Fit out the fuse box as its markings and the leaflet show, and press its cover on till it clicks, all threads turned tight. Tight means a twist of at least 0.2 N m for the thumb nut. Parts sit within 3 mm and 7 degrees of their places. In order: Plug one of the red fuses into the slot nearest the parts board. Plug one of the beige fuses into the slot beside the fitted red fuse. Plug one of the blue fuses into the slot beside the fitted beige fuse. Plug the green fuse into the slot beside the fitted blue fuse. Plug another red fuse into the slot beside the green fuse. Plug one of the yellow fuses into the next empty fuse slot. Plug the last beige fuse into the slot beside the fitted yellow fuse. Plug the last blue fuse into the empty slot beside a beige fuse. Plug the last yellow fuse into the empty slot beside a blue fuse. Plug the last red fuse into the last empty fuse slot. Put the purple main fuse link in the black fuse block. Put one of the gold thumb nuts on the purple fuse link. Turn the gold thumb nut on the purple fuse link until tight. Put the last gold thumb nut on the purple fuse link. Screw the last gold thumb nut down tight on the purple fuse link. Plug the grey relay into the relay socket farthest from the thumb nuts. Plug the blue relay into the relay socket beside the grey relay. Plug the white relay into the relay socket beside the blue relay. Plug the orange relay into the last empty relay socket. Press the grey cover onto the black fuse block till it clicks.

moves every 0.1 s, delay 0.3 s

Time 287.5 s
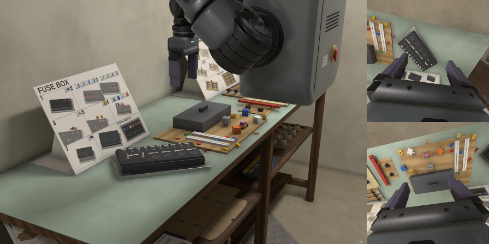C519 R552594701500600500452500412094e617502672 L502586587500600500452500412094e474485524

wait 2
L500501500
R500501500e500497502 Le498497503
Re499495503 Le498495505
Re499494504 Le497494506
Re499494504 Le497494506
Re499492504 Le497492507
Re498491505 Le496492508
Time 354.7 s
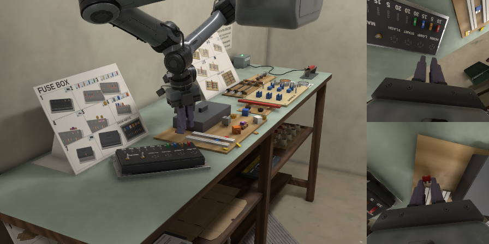C519 R501653665492600496509505599018e544548718 L507626605516598511592481535014e450525550

R519472459493475528500 L518495519510491478500
R519472460495476529500 L515495518508492480500
R515475467497481527500e527508505 L510497515506494485500
R511481477498487521500e521511500 L504500512503497491500
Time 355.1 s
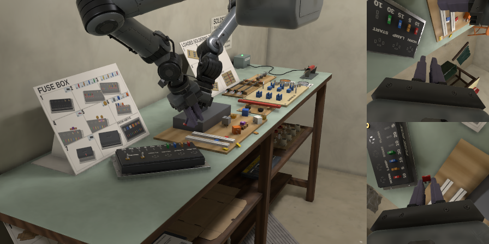C519 R510639646460588472463513592018e563545731 L516624614546583532571444543014e454531532

R506489486499493513500e519512498 L500501507501499496500
R503496495500497506500e515509498 L500500504
Re508505499
hold
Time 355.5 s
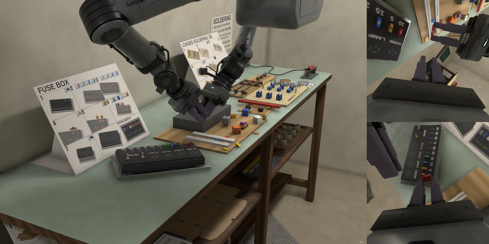C519 R515631635444573460443502582018e571548733 L518624619556573539559432543014e456534531

hold
hold
L497502507501499500500
L494505516
R500500500 L492507523
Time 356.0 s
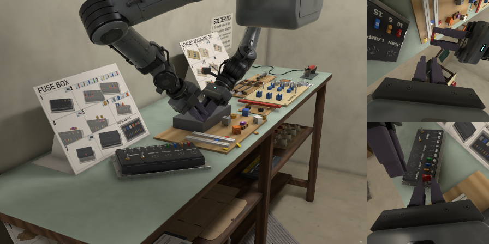C519 R515631635443571459442500581018e576550732 L518623620556573539559432543014e456535532

L491507526
L493506521
L495504515e498500516
L497502508
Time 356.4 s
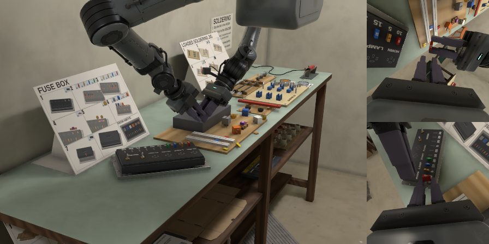C519 R515631635443571459442500581018e575550732 L516625626556573541559431543014e455537536

L498501503500500500486
hold
hold
hold
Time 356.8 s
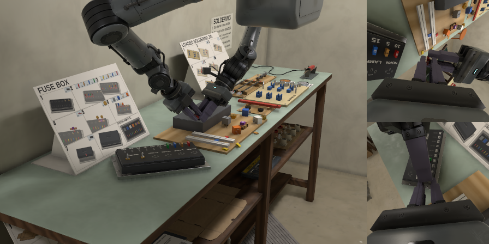C519 R515631635443571459442500581018e575550732 L513627633556572541559431543014e454537544

hold
hold
R500500500500500500510
R500500500500500500509
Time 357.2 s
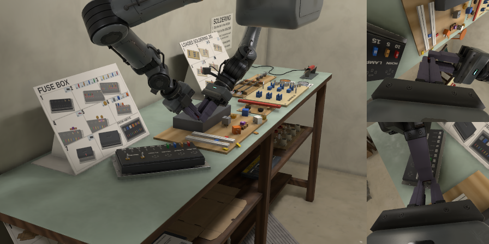C519 R515631635443571459442500581018e575550732 L514627633556572540559431543005e454538544

hold
hold
hold
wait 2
R502498501 L497497498
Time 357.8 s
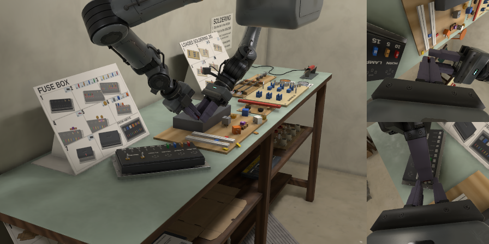C519 R515631635443571459442500581027e575550732 L514627633556572540559431543005e454538544

R506498503502500498500 L493495496500501502500
R512502504505498495500 L485498492498503507500
R516507503509497491500 L478504488495505513500
R519514501512496486500 L470513485492508520500
R522520500515495484500 L465520482489511526500
R523522501516495482500e459505482 L462523481487512529500
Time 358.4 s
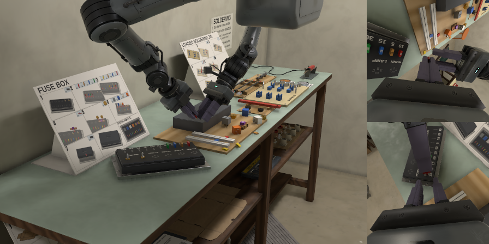C519 R519631636447576462440499580027e575549733 L509627630551577537565437542005e453533543

R523523501516495481500e448507473 L462523482486513528500
R521522503516494482500e448511465 L466521485487512524500
R521521503515494482500e457516460 L474518488489509519500
R519520502513496483500 L485516492493505511500
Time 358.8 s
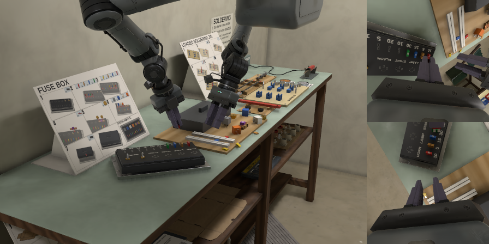C519 R528639636467591475435497576027e564550729 L496634623527594519586467539005e451529552

R515519501510497487500 L494514497496502505500
R509515500506498492500 L498510499
R505509501503499496500 L501506501
R502504500 L501503500
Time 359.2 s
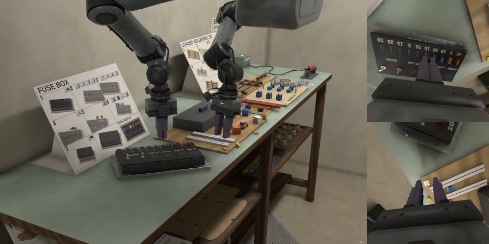C519 R537648637492599494428499570027e546555714 L485642618502600502596498529005e452529565

R501502500501500499500 L500501500
hold
hold
L500501500500501502500
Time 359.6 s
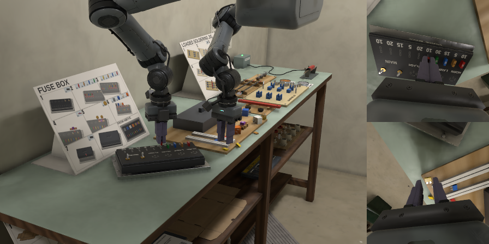C519 R539652637500600500427500568027e543558708 L484645618500600500596500528005e452530567

L500502500499501504500
L500503500
L500503500
L499504499
